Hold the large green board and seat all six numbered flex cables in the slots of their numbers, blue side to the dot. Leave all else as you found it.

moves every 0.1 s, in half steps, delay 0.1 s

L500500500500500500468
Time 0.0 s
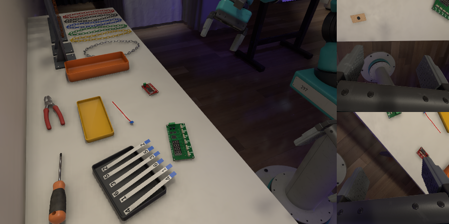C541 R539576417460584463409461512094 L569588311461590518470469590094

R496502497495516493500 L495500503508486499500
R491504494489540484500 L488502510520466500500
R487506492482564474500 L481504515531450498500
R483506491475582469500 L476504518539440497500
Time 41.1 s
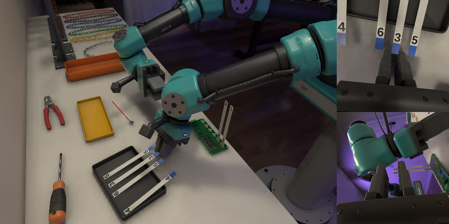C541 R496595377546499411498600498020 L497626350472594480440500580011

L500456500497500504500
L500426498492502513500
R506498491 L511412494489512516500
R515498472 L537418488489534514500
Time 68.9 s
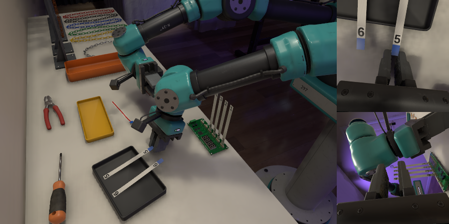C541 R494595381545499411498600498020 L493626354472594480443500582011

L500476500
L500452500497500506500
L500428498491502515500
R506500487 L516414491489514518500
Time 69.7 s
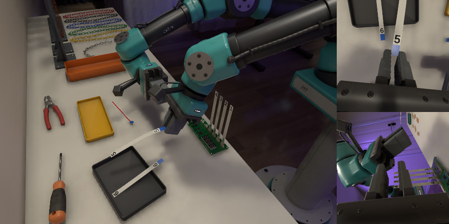C541 R499595370545499411498600498020 L504603350455588483465500594011

R548500405 L561480477500538498500
R534500427 L546486484502530498500
R515498450 L531490487502522498500
R505500464 L518494493500514500500
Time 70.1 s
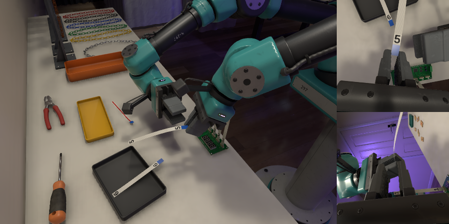C541 R508595352545499411498600498020 L515599345453588496491500600011

R503500464 L507498495
R502500466 L502500498
R501500472
R499500484
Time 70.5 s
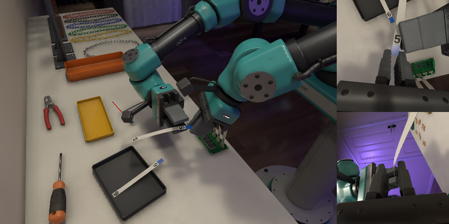C541 R508594344545499411498600498020 L517598344452588497495500600011

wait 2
R500500500
hold
R500500500500500500480
hold
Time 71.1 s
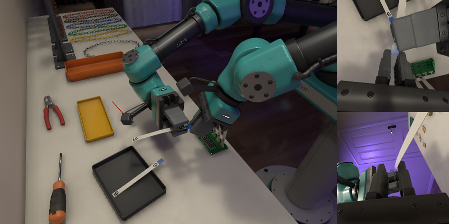C541 R508594343545499411498600498020 L517598345452588497495500600011

hold
hold
hold
hold
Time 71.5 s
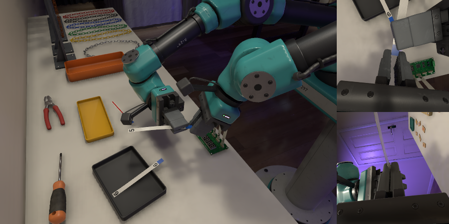C541 R508594343545499411498600498000 L517598345452588497495500600011

hold
hold
L500500500500500500540
L504500499500500500540
L510500500500500500540
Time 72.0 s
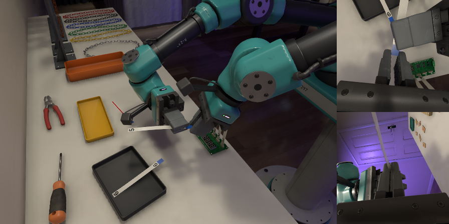C541 R508594343545499411498600498000 L517598345452588497495500600019

R502500502500498502500 L514502499500502500540
R504506513498498510500 L518508493490510508540
R506510523494496519500 L519512485478520520540
R509514540492494533500 L524518482483528527540
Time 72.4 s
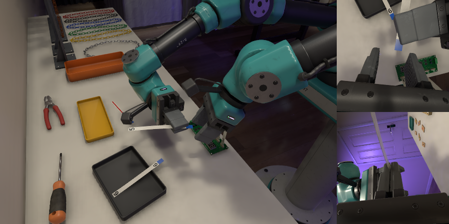C541 R509595344546500411495600498000 L520599344450587496498503600050

R515522562489490549500 L532526479502536533535
R520528577485488560500 L542530479519542538500
R522532581484486564500 L544530482529544542500
R519530575485488562500 L541530489526542535500
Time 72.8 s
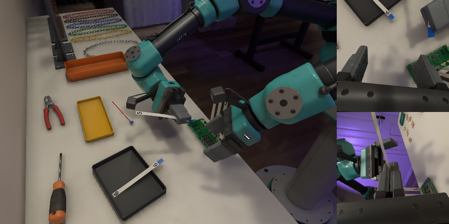C541 R512600358550510414457589486000 L528605339429568516526505596091

R517526560488488553500 L530530501514542521500
R519522552489490547500 L522528514506544511500
R523522543489490547500 L517526519501548506500
R527524540488488553500 L516528525500554500500
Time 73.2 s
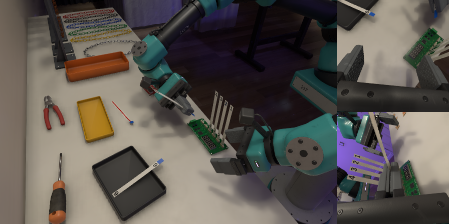C541 R516605370550521416431568475000 L534610339428555543552501586094

R532526534488488557500 L513526529496556497500
R536526527488488557500 L511526530491556492500
R537526519488490553500 L509524530490550490500
R534522512490490545500 L504526533491534492500
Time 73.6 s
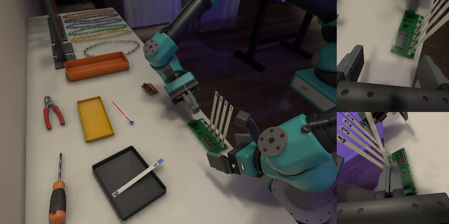C541 R524612378545534418411527463000 L537616346456558568585501553094

R529518509491492537500 L502528535494516497500
R519512506493494527500 L500524533
R511508504497496518500 L500516522
R506502501499498508500 L502510513500500500500
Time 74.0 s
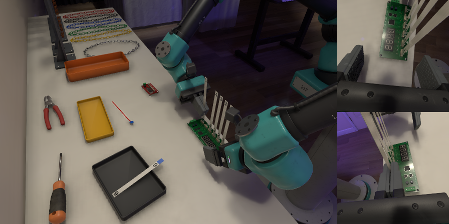C541 R529615379540540417409502458000 L538622353466561571590500543094

R502500500
hold
hold
R506508491 L494512511500502500460
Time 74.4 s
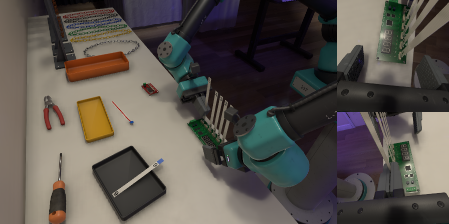C541 R530615380539540417410500457000 L538623354466561571590500543094

R510518481 L490522521500502500460
R507520483 L493518517500500500460
R504514491 L497506506500500500460
L498500500500500500467
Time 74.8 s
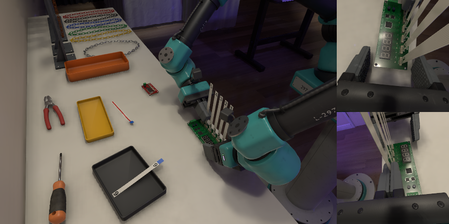C541 R531619377539540417410500457000 L537626357466561571591500542065

hold
R500500500
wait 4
R500502498
R500506498
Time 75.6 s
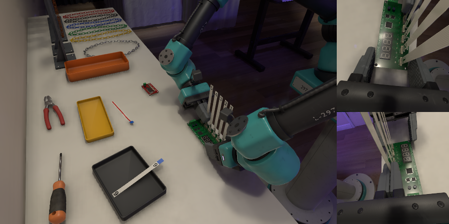C541 R531619376539540417410500457000 L537626357466561571591500542059

R500508500
R500506500
L500500500
hold
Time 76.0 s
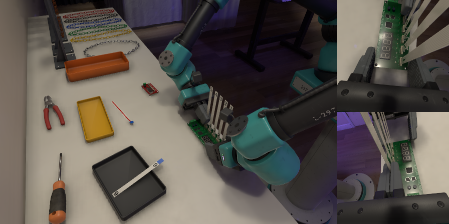C541 R531620376539540417410500457000 L537626357467561571591500542059

R500500500
hold
R500504500
R500508500
R500510500
R500512500
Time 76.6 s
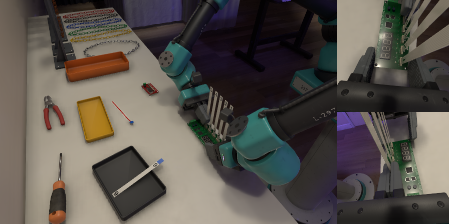C541 R531621376539540417410500457000 L537626357466561571591500543059

R500508500
R500504500
hold
hold
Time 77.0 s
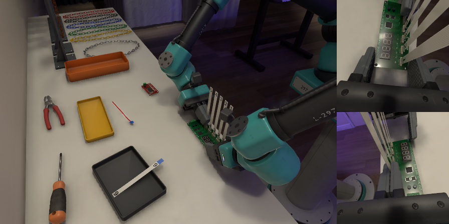C541 R531621376539540417410500457000 L537626357466561571591500542059

hold
R500500500
hold
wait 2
R500500500500500500510 L500500500500500500510
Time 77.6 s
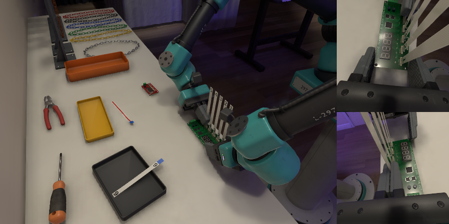C541 R531621376539540417410500457000 L537626357466561571591500543059

R500500500500500500508
hold
hold
R497500504 L503498496
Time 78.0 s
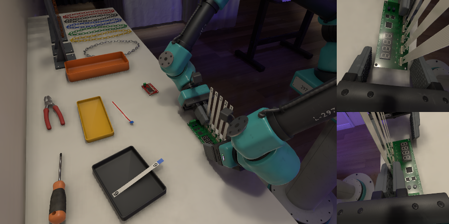C541 R531621376539540417410500457006 L537626357466561571591500543069

R494498513 L506494487
R490496523 L510488477
R486492530 L513486472
R487490528 L513486474
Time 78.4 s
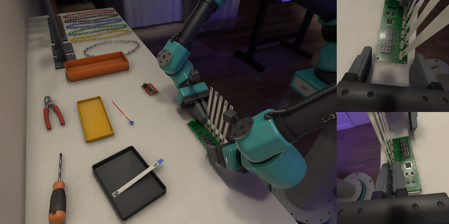C541 R529620381539540417410500457006 L539624353466561571590500543069

R493494515
L503498496
hold
hold
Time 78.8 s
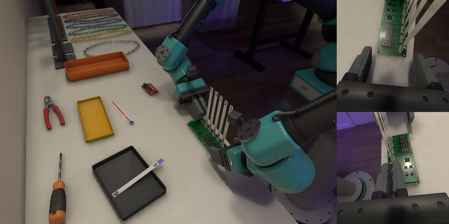C541 R528619383539540417410500457006 L540622351466561571591500542069

R487476502500500500514 L490488486500490500460
R475450504501502492500 L483474472502478500460
R462436499507506471500 L478466465504456501460
R455442490514510448500 L472464462504436501460
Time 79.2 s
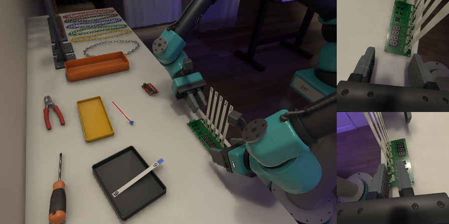C541 R523610383541538418409510459020 L536618346454560565581499558050

R457456482516512436500 L469464458501426496465
R459470478517514430500 L465464457497424493500
R461478479517514428500 L454468461486428489500
R464480477515514430500 L447476470474436485500
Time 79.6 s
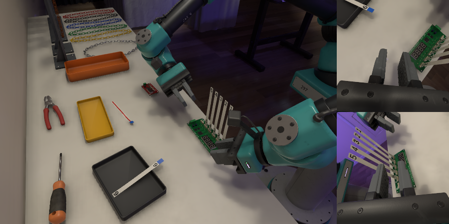C541 R515603379549528418420552470020 L530611338431563535545499590019

R465482479514514435500 L443486490472444487500
R469484482512512445500 L447496502473452491500
R470484484512512447500 L447500511479452492500
R467482482514512444500 L451506513494444487500
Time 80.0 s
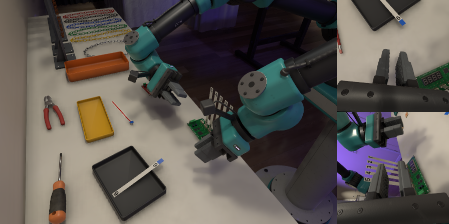C541 R508599375551514415450585483020 L518609336432573494507514599015

R465482481515512442500 L452508518507438483500
R471486482511510449500 L454510518516438479500
R478490488510508459500 L457510523523442476500
R483492491507506471500 L461510523529448477500
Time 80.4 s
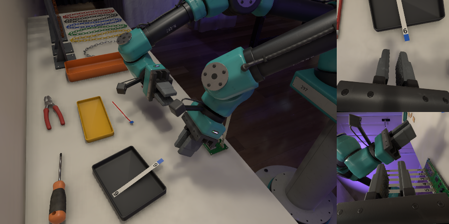C541 R501596372548502412486599495020 L508611340452583472464510593015

R489494494503504482500 L465512522528458481500
L470520517523470484500
R498498500500502498500 L477526512516482489500
L487528506
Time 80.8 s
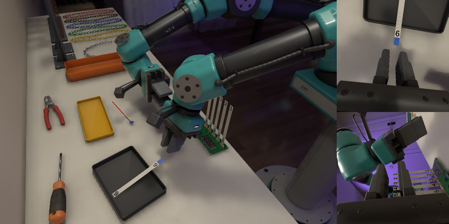C541 R499595370546499411498600498020 L501614344472593478440501580015

L496524501
L500512500
hold
L500500500
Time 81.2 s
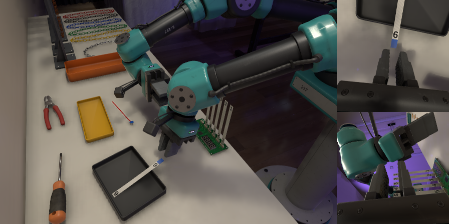C541 R499595371545499411498600498020 L500618345473594479439500579015

hold
L500508500
L498526498
L497540495
L497536495
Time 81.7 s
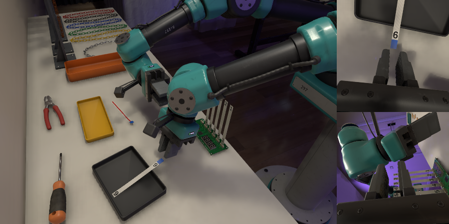C541 R499595371545499411498600498020 L500622345473594479439500579015

L496522497
hold
hold
hold
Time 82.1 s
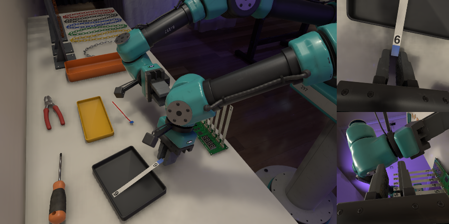C541 R499595371545500411498600498020 L500626344473594479439500579015

hold
L500500500500500500497
L500500500500500500496
L500500500500500500497
hold
